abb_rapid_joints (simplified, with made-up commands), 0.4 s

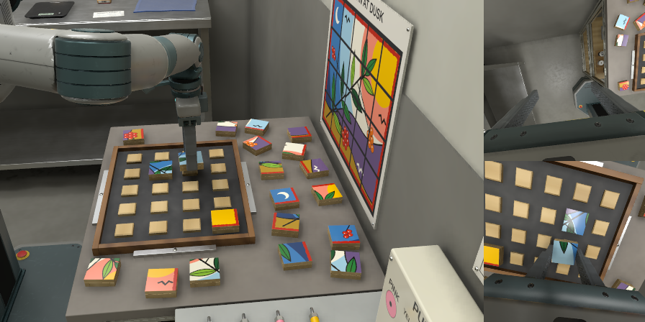R joints 98 39 -110 114 -91 75 70, 544 -186 54, 0 -1 -100, -8 100 -1, 53. L joints 102 56 -73 108 -75 113 -124, 527 343 311, 0 0 -100, 0 -100 0, 128. Torso joints 676. Base. Camera 569 -1169 673, 8 84 -54, 100 -10 0
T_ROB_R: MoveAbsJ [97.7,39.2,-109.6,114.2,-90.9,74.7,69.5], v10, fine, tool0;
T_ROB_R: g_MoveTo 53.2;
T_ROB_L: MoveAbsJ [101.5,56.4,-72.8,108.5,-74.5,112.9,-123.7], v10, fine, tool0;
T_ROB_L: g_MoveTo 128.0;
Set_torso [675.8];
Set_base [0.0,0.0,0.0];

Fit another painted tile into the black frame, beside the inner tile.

T_ROB_R: MoveAbsJ [96.9,38.0,-109.3,114.5,-91.3,74.2,75.2], v40, fine, tool0;
T_ROB_R: g_MoveTo 47.2;
